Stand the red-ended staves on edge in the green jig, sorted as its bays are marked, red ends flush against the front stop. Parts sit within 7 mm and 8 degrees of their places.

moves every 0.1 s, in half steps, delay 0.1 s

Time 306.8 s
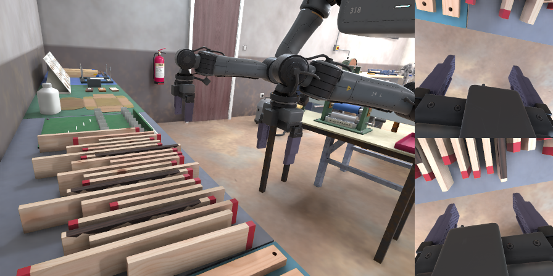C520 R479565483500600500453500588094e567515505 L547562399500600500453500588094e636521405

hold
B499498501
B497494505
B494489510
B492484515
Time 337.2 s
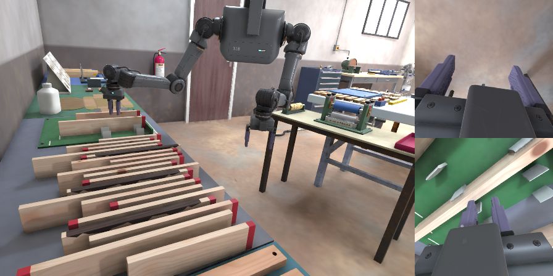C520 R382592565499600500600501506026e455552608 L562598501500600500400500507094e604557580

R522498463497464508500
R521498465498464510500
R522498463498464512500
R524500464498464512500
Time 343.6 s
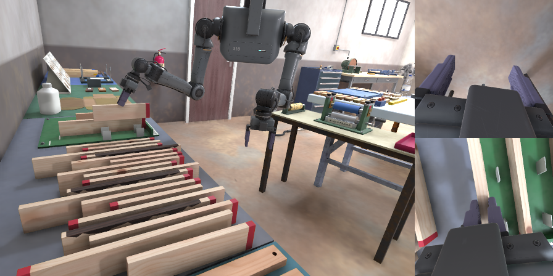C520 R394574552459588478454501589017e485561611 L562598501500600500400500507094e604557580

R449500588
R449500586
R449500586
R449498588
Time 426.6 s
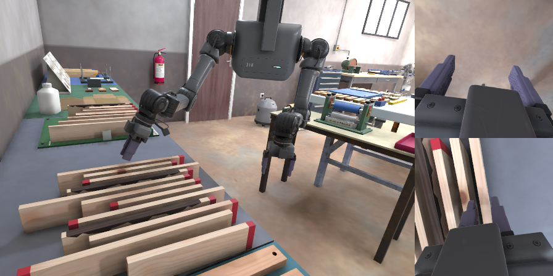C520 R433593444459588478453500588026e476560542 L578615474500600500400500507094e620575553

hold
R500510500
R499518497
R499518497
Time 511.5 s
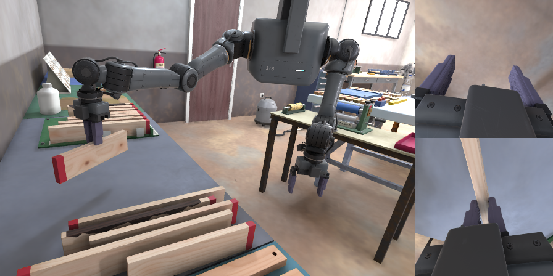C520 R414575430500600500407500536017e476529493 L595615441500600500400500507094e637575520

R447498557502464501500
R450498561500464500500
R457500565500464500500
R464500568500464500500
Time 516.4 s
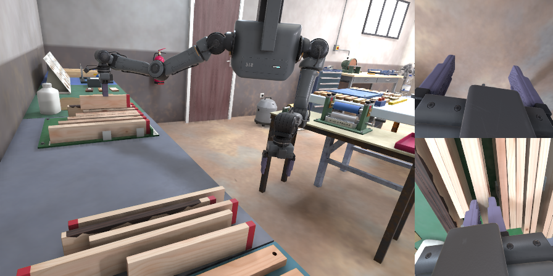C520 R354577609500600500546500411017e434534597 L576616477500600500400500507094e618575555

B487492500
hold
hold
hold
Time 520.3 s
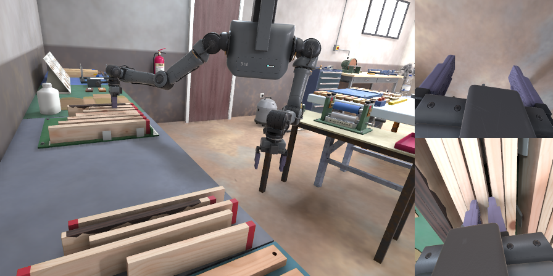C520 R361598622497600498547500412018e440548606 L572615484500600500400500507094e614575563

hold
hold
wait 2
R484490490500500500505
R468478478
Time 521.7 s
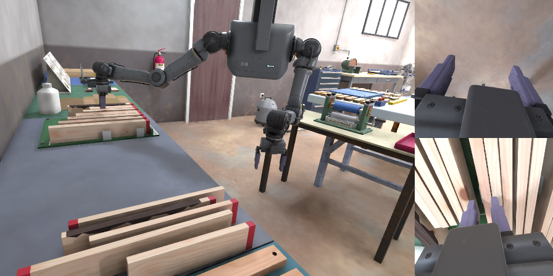C520 R355592591496600498547500412025e436545592 L572615484500600500400500507094e614575563

R521500395
R525500396
R526502399
R527502397
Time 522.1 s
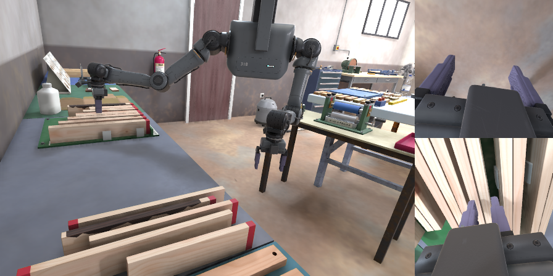C520 R359591568496600498547500412025e440548579 L572615484500600500400500507094e614575563

R529500398
R533498399
R538500403
R541502404
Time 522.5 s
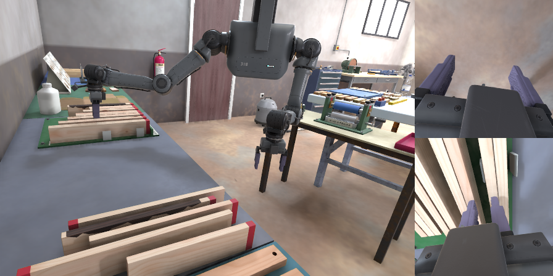C520 R366591546496600498547500412025e445549568 L572615484500600500400500507094e614575563

R545500406
R549500407
R553500409
R554500411
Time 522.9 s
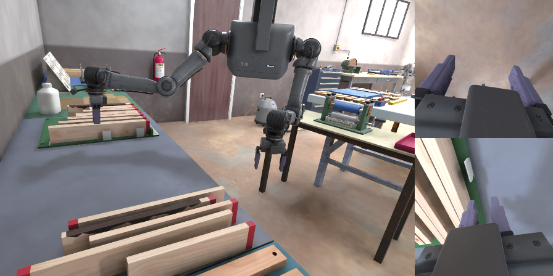C520 R376591525496600498547500412025e451550559 L572615484500600500400500507094e614575563

R556500412
R558500412
R563502415
R568502418
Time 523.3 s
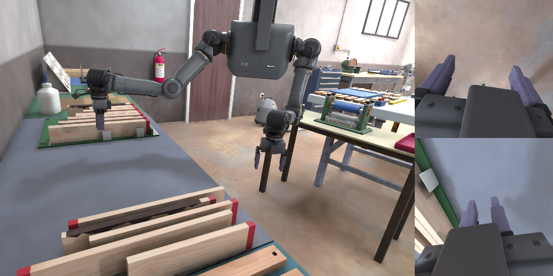C520 R388591505496600498547500412025e457551552 L572615484500600500400500507094e614575563

R571500422
R571500422
R572500420
R571500422501502498500
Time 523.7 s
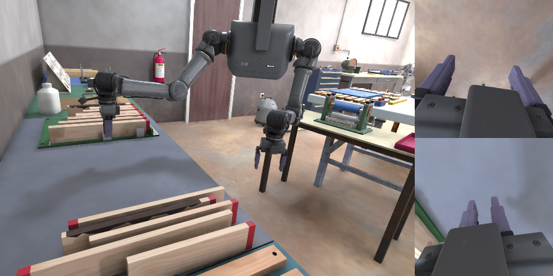C520 R404591487496600498547500412025e464551545 L572615484500600500400500507094e614575563

R571500422
R570500419499500497500
R569504421501500496500
R567506422501500496500
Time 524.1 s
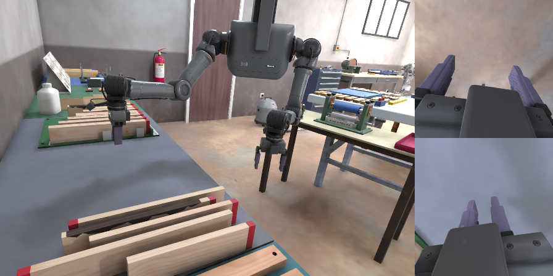C520 R420591470497600499547500411025e468548539 L572615484500600500400500507094e614575563

R563508427
R559512438499500497500
R551512459
R540508478
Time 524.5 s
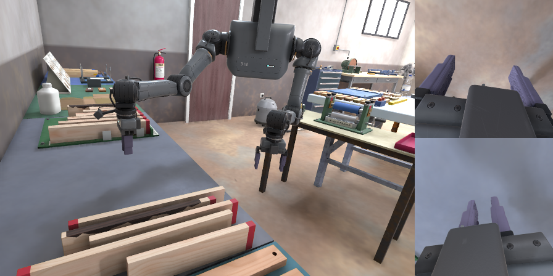C520 R434593454499600500546500411025e469541532 L572615484500600500400500507094e614575563

R522504493
hold
hold
hold
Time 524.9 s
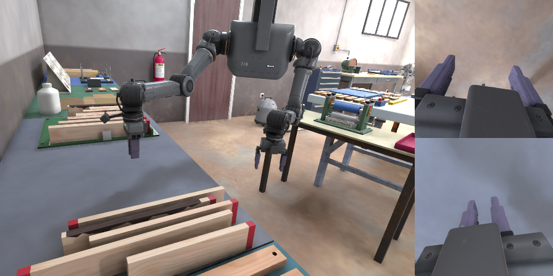C520 R439595451500600499546500411025e472542531 L572615484500600500400500507094e614575563

B501501500
B506504500
R501500498 B515509500
B525516500
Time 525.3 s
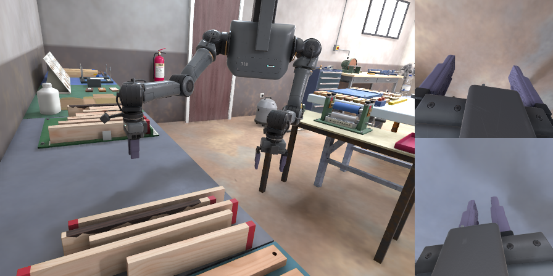C520 R439595451500600499546500411025e472542530 L572616483500600500400500507094e615575562

B535522500
B543526500
B549530500
B552533500
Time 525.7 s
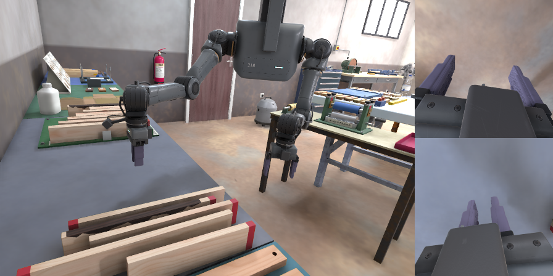C520 R447595435500600499546499411025e480542515 L580616468500600500400500507094e623575547

B553533500
R502500501 B552533500
B550531500
B544527500
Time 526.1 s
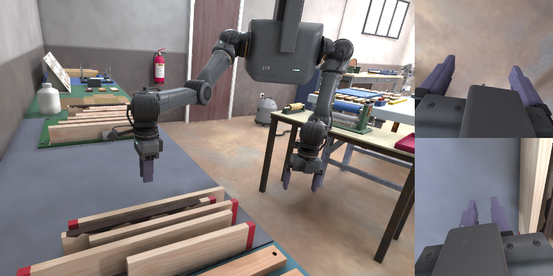C520 R461594411500600499546499411025e493542491 L593615444500600500400500507094e636575523

B537522500
B528517500
B518511500
B507505500
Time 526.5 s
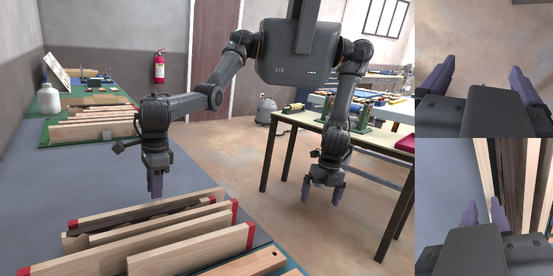C520 R470594393500600499546499411025e502542474 L603615426500600500400500507094e645575505

hold
hold
hold
hold
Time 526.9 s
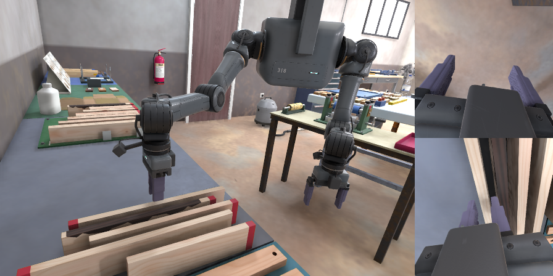C520 R471595392500600499546500411025e503542472 L603616425500600500400500507094e646575503

hold
hold
R502510501
R504520501
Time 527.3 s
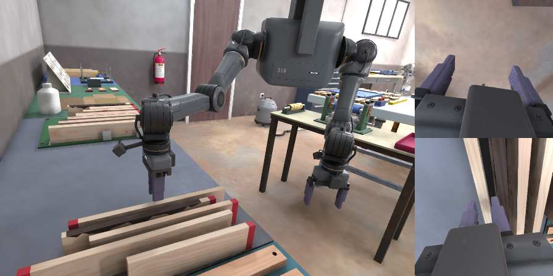C520 R471594392500600499546500411025e503542472 L604615424500600500400500507094e646575503

R503520503
R502512501
R500506500
hold
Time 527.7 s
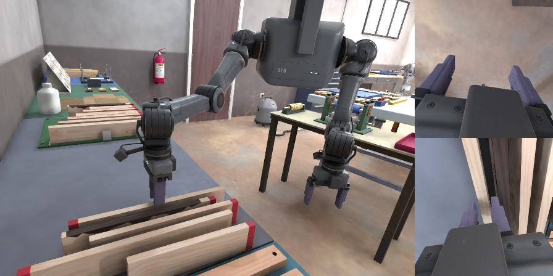C520 R471598392500600499546500411025e503542472 L604615424500600500400500507094e646575503

hold
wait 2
R500502500
R502506501500498500500
R502512501
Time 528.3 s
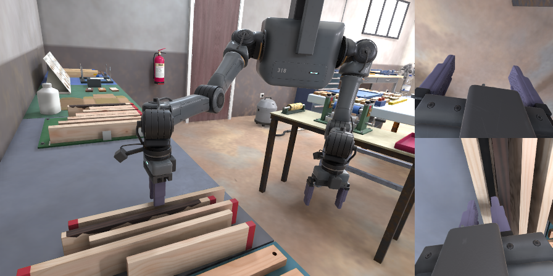C520 R471598392500600499546499411025e503542473 L604615424500600500400500507094e646575503

R500514500
hold
R500502500
hold
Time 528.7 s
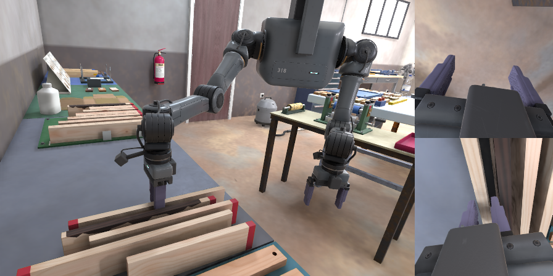C520 R471601392500600499547500412025e503543473 L604615424500600500400500507094e646575503

hold
R500500500500500500475
hold
hold
hold
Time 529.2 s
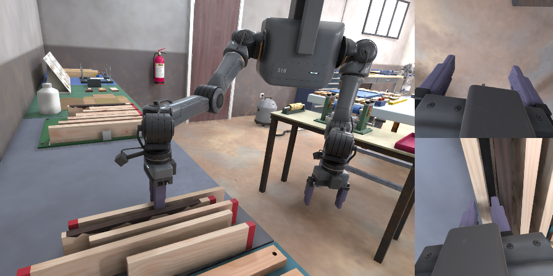C520 R472601392500600499547499412024e503543473 L604615424500600500400500507094e646575503

hold
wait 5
R499500502
hold
hold
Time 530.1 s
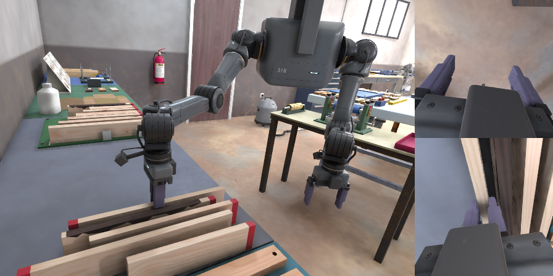C520 R471601392500600499547499412017e503543473 L604615424500600500400500507094e646575503

hold
R488486493
R473468488
R460442494
R455422507500502500500
